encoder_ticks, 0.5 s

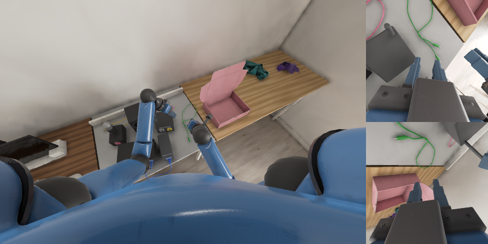R joints -26 -15 130 -20 -72 -123, 463 -106 200, 72 0 -69, 37 85 39, 28. L joints -12 17 105 26 -109 -13, 520 30 212, 8 -44 -89, -61 -73 31, 29. Torso joints 732. Base. Camera 98 -5 860, 49 -4 -87, -8 -100 0
1748,1877,3523,1824,1225,653,28,1914,2237,3240,2343,813,1896,29,732,0,0,2048

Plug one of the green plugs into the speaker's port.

1748,1874,3526,1824,1227,653,28,1912,2235,3245,2342,812,1898,29,732,21,14,2024
